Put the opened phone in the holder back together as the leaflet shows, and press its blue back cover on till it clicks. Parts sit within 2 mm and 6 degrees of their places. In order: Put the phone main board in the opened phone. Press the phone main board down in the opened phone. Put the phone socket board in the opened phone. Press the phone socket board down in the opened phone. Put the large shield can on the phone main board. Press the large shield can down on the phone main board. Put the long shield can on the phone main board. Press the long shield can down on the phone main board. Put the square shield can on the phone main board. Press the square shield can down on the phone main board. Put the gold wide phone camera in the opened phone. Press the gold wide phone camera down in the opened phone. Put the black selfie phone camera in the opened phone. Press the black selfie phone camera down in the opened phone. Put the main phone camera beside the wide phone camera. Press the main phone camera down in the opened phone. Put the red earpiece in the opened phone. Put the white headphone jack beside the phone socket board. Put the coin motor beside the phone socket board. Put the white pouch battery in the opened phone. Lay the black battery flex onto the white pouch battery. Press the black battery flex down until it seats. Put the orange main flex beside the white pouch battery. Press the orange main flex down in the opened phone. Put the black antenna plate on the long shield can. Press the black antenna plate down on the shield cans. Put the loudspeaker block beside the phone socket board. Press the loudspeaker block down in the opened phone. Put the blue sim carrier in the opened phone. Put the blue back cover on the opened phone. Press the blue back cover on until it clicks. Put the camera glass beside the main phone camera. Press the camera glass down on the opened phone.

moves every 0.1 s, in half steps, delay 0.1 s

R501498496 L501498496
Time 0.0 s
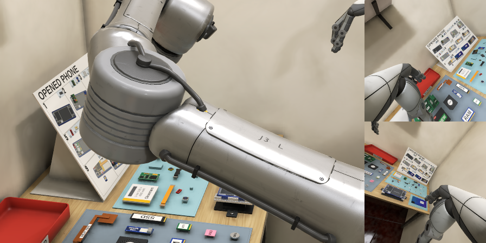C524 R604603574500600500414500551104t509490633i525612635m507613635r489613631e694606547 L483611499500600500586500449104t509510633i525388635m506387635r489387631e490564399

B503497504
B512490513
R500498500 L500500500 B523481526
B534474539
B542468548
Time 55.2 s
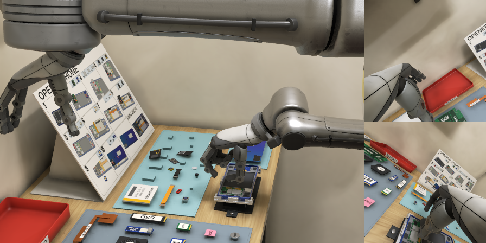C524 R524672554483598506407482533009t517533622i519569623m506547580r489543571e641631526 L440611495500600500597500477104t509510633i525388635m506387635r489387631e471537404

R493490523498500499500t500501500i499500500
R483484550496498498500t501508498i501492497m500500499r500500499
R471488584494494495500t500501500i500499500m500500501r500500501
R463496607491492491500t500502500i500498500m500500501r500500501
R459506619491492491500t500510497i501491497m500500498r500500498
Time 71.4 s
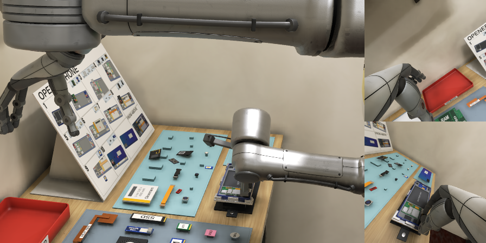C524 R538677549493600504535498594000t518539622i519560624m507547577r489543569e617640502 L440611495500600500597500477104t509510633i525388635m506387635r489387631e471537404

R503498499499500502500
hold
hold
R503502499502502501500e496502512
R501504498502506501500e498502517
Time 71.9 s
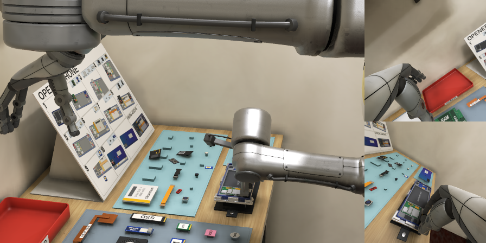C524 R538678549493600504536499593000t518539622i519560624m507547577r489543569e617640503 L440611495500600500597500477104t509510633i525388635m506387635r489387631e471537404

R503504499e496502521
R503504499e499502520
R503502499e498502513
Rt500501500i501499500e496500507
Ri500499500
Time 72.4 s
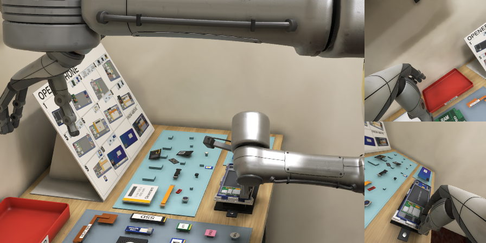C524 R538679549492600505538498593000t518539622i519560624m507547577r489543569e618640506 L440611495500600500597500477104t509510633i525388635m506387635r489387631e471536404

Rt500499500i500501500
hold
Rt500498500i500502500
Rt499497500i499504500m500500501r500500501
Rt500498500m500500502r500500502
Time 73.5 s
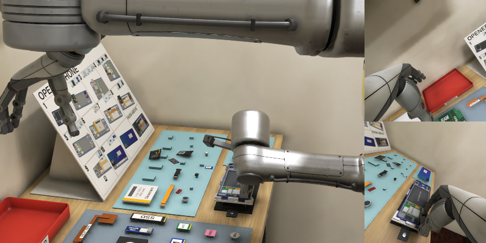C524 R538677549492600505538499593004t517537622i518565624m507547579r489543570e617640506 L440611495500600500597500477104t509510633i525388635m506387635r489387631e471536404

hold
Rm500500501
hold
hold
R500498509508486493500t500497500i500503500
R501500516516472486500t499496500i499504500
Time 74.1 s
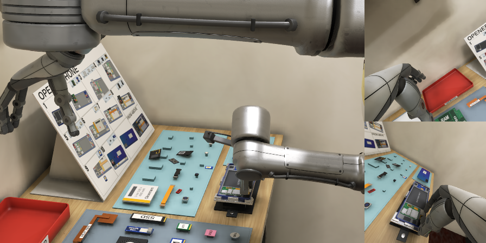C524 R538676549493600505537498593004t517536622i518565624m507547580r489543571e618640508 L440611495500600500597500477104t509510633i525388635m506387635r489387631e471536404

R502502519520466483500
R503504517519468485500
R503506511512480490500
R504510502i500500499
R502514496
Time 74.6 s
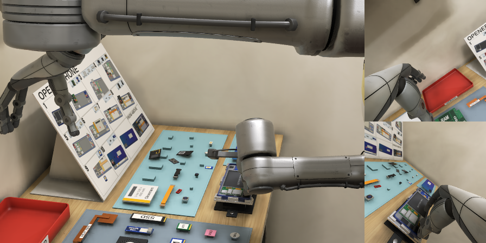C524 R539677554503598519512481597009t517533622i518569624m507547580r489543571e622639516 L440611495500600500597500477104t509510633i525388635m506387635r489387631e471536404

R501518498e499500506
R501518498
hold
Rt499496503
R500512504t499494504
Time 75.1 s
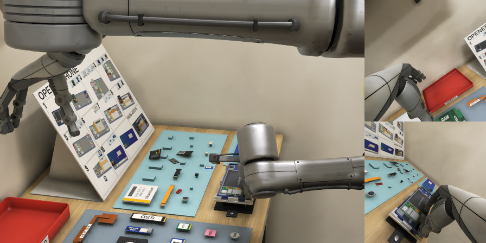C524 R539678553502598518512482598006t518536620i518569623m507547580r489543571e622639516 L440611494500600500597500477104t509510633i525388635m506387635r489387631e471537404

R500506504
R501498503t499493504
R500486500t499493504
R500476500
R503466499t500498501
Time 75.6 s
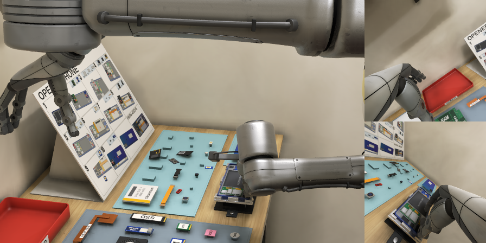C524 R538676554502598518512482598013t516529624i518569623m507547580r489543571e622639516 L440611495500600500597500477104t509510633i525388635m506387635r489387631e471537404

R504466497t501503498
R502478496
R501492498
hold
Rt500501500
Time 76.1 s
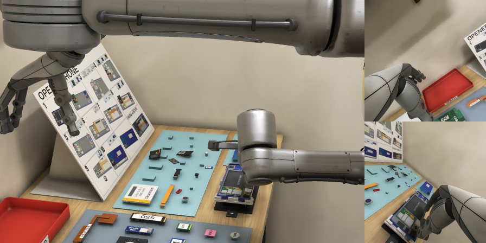C524 R539671554502598518512481598010t517532622i518569623m507547580r489543571e621639516 L440611495500600500597500477104t509510633i525388635m506387635r489387631e471536404

hold
R503498499
R496492507490492502500t500503500i500497500
R485480524472476502500t500504499i500497499e500496543
R471474544457458500500t501514496i502487495m500500497r500500498e495494576
R453476561449440499500t500502500i500498500m500499500r501500500e482488605
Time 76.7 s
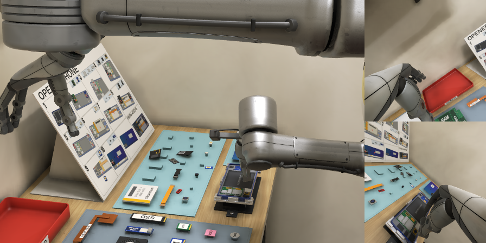C524 R535669558501600501496499600001t518538621i519564622m507547579r489543571e621638524 L440611495500600500597500477104t509510633i525388635m506387635r489387631e471536404

R438482572453428496500t500506498i501494498m500500499r500500499e469478626
R431488573465424493500t499495502i499504503m500500502r500500501e459468632
R432500571479424496500
R434512567494426504500
R442526560506428514500
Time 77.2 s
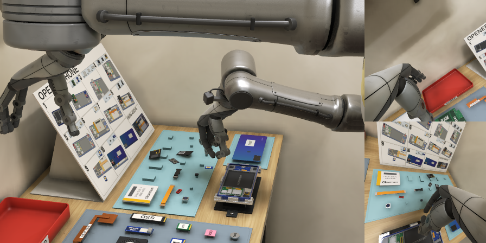C524 R518668576515596478436526572002t517537622i519564624m507547580r489543571e613630556 L440611495500600500597500477104t509510633i525388635m506387635r489387631e471536404

R455540549514428525500
R472546533517436533500
R489546517517452538500
R499536506511470531500
R504520502507486517500
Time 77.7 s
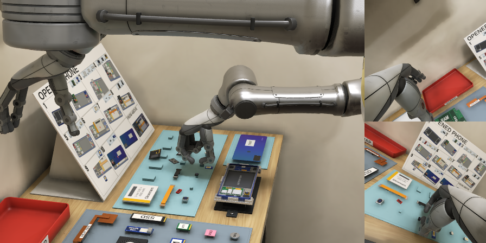C524 R510679585497600494406499533003t517537622i519565624m507547580r489543571e622624563 L440611495500600500597500477104t509510633i525388635m506387635r489387631e471536404

R503506499
hold
hold
R501512498
R501522498
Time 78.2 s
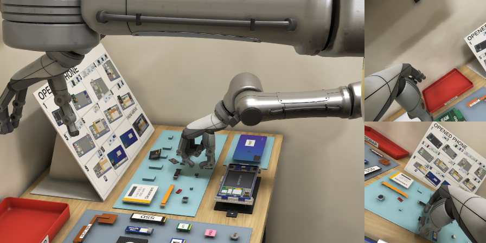C524 R510681585495600495405496532003t517537622i519565624m507547580r489543571e623624562 L440611495500600500597500477104t509510633i525388635m506387635r489387631e471536404

R501522498
R501514498
R501508498
R501504498
hold
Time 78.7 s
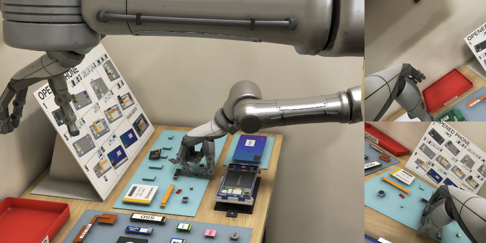C524 R510685585495600495405496532003t517537622i519565624m507547580r489543571e622625561 L440611495500600500597500477104t509510633i525388635m506387635r489387631e471536404

hold
Rt500502500i500498500
Rt501505500i501495500
Ri501495500
Rt501505500i501495500
Rt500502500i500495500
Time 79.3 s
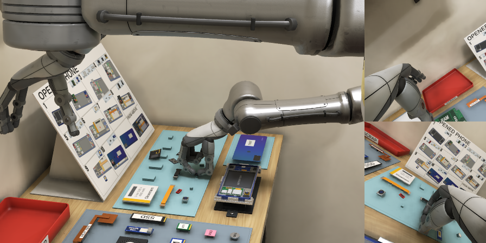C524 R510685585495600496405496532000t518541623i520560625m507547580r489543571e622625561 L440611495500600500597500477104t509510633i525388635m506387635r489387631e471536404

Rt500502499i500497498m500500499r500500499
R501498498t500503498m500500497r500500497
R501492498m500500496
R501484498r500500497
R503478499t500503499m500500497r500501497
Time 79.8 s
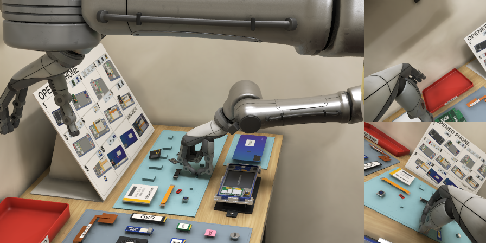C524 R510684585495600496405497532000t518541622i519560624m507547577r489543568e622625561 L440611495500600500597500477104t509510633i525388635m506387635r489387631e471536404

R502474496
R502482496
R501492498
hold
hold
R511480483498502499500
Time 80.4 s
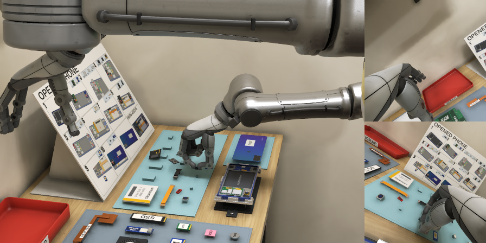C524 R510681585495600496405496532000t518541622i519560624m507547575r489544566e623624562 L440611495500600500597500477104t509510633i525388635m506387635r489387631e471536404

R522464462496502498500t500502499
R538462434495502497500i500498499
R554470413496504495500r500500501
R562482401494504495500m500500501
R562492397494502495500r500500502
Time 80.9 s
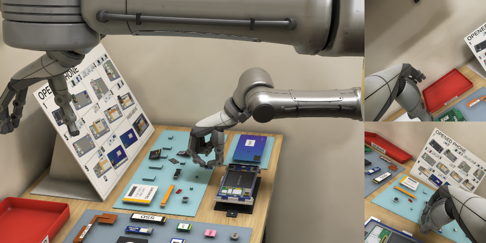C524 R519673570497600492406500534000t518541622i519560624m507547575r489544566e633625554 L440611495500600500597500477104t509510633i525388635m506387635r489387631e471536404

R557500401494502495500t500501500i500499500m500500502
R553508410494504495500
R540516431494504495500
R527520456
R514516478496500498500t500502500
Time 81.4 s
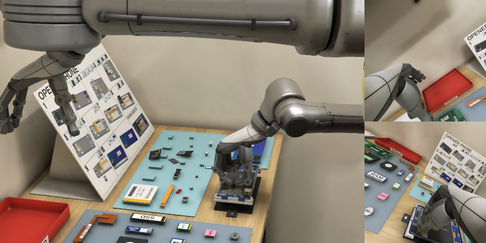C524 R532675548501599487407505537000t518541622i519560624m507547577r489544568e643627539 L440611495500600500597500477104t509510633i525388635m506387635r489387631e471537404

R506512492r500499501
Ri501498499
Rt500501499
Ri500498499
Rt500501499
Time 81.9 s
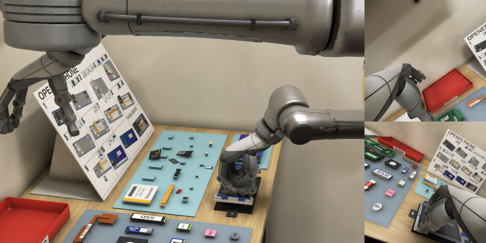C524 R533678547501599486407506537000t518541622i520560624m507547577r489543569e644627538 L440611495500600500597500477104t509510633i525388635m506387635r489387631e471537404

R501498498502500501500
R501498498510496507500
R501498498516494513500
R504502497513496509500
R504504497
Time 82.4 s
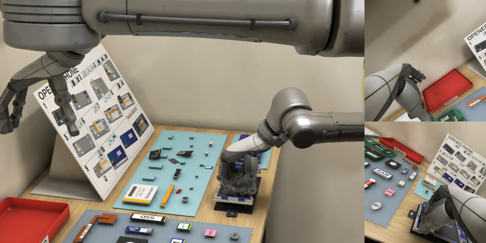C524 R533678547496600494406498535000t518541622i519560624m507547577r489543569e646627534 L440611495500600500597500477104t509510633i525388635m506387635r489387631e471537404

R501504498
R500504500
hold
Rt500501500
Ri500499500
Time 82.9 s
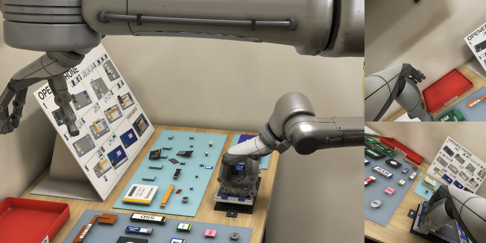C524 R533679547496600494406498535000t518541622i519560624m507547577r489543569e646627534 L440611495500600500597500477104t509510633i525388635m506387635r489387631e471537404

Rt500499500i500501500
hold
R501500498t500498500i500502500
Rt499496500i499504500m500500502r500500501
Ri499504500r500500502
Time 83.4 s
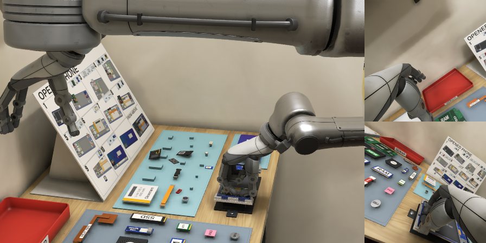C524 R533679547496600494406498535000t518540622i519561624m507547577r489543569e646627534 L440611495500600500597500477104t509510633i525388635m506387635r489387631e471537404

Ri499504500
Ri500503500
R501492498
R503486499i500499500
R503484499i500499500m500500501
